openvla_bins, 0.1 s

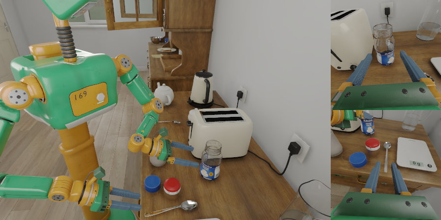R -93 296 616, 85 34 39, 19 49 -85, 30. L 107 181 746, 93 27 24, 8 48 -87, 80. Camera 1419, 1 -87 -49

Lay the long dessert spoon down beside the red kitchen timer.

127 127 128 128 128 128 96 125 127 127 128 128 128 255
